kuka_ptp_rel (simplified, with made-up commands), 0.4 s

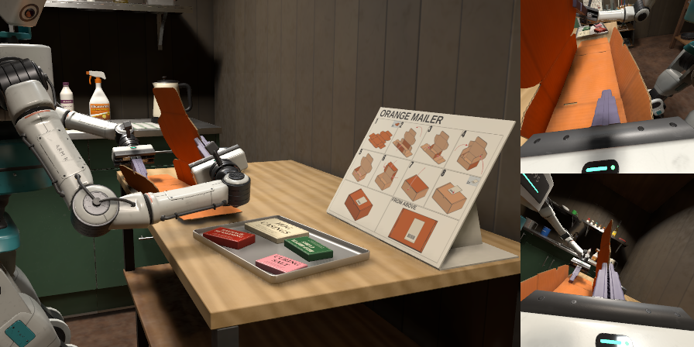R joints 17 35 -3 79 140 -84 -106, 476 -204 993, 14 95 28, 91 -23 34, 2. L joints 56 56 -77 95 133 -52 -86, 428 90 837, -6 -87 -49, -100 8 -1, 0. Torso joints 321. Base. Camera -113 -1413 1169, 53 83 -19, 84 -54 0

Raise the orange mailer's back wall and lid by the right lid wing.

R: PTP_REL {A1 0.27, A2 -0.23, A3 -0.28, A4 -1.76, A5 -2.23, A6 -9.76, A7 -14.51}
R: GRIP(0.0)
L: GRIP(0.2)
